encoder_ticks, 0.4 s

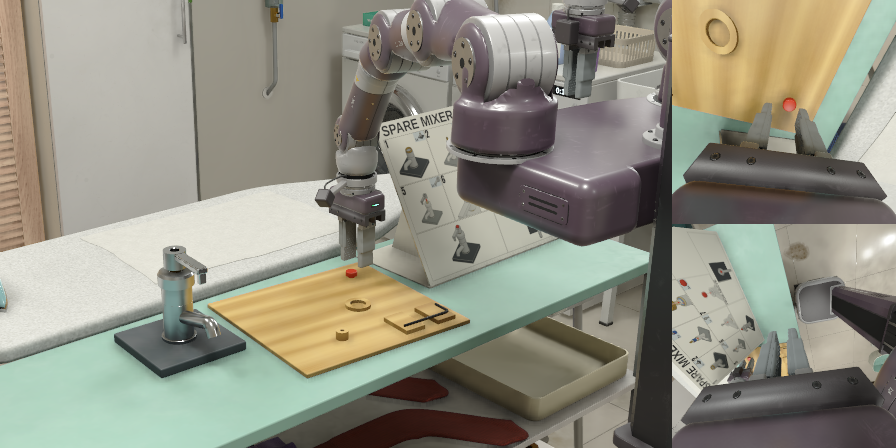R joints 9 2 16 133 0 30 -98, 310 -228 1218, 0 0 -100, -100 1 0, 14. L joints -17 86 7 48 1 38 -69, 547 39 909, -1 0 -100, 100 8 -1, 34. Torso joints 935. Base. Camera -834 1079 1621, 76 -55 -35, -58 -81 0
2146,2065,2228,3557,2043,2386,937,14,1856,3031,2128,2599,2054,2485,1265,34,935,0,0,2048

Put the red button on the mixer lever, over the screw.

2146,2066,2226,3554,2035,2393,944,14,1857,3031,2129,2599,2054,2481,1265,34,935,0,0,2048
